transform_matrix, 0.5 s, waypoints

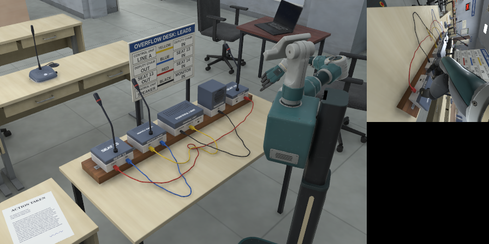R 245 -638 175, 53 -18 -83, 31 95 -1, 34, tips 15 13 124, 15 81 125, 6 44 74, -10 40 66, -22 39 60. Base. Camera -38 1214 1128, 32 -77 -55, -92 -39 0
matrix: -0.791 0.313 0.525 0.245 0.254 0.950 -0.184 -0.638 -0.556 -0.013 -0.831 0.175; gripper: 0.034; thumb: 0.015 0.013 0.124; index: 0.015 0.081 0.125; middle: 0.006 0.044 0.074; ring: -0.010 0.040 0.066; little: -0.022 0.039 0.060
base: 0.000 0.000 0.000

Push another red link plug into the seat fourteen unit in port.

done
